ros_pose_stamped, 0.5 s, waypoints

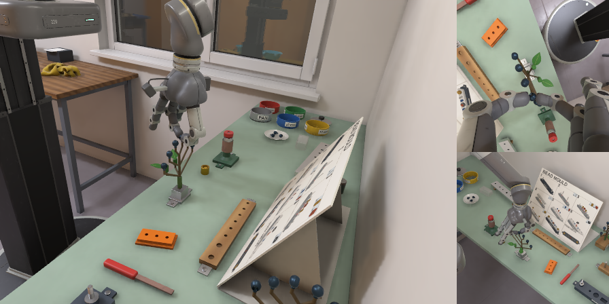R 516 -46 172, -6 4 -100, -82 58 7, 9, tips 0 -18 157, 30 100 175, 0 15 160, -30 101 174. Camera 796 -663 494, -22 86 -46, 95 29 9
pose: {position: {x: 0.5155, y: -0.0456, z: 0.1717}, orientation: {x: 0.460, y: -0.887, z: -0.029, w: 0.016}}
gripper: {position: 0.0093}
thumb: {thumb_x: 0.0000, thumb_y: -0.0179, thumb_z: 0.1571}
index: {index_x: 0.0303, index_y: 0.0997, index_z: 0.1747}
middle: {middle_x: 0.0000, middle_y: 0.0147, middle_z: 0.1596}
ring: {ring_x: -0.0303, ring_y: 0.1011, ring_z: 0.1745}

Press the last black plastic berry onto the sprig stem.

pose: {position: {x: 0.5198, y: -0.0423, z: 0.1678}, orientation: {x: 0.460, y: -0.887, z: -0.029, w: 0.016}}
gripper: {position: 0.0000}
thumb: {thumb_x: 0.0000, thumb_y: -0.0154, thumb_z: 0.1559}
index: {index_x: 0.0303, index_y: 0.0994, index_z: 0.1749}
middle: {middle_x: 0.0000, middle_y: 0.0100, middle_z: 0.1574}
ring: {ring_x: -0.0303, ring_y: 0.1074, ring_z: 0.1697}
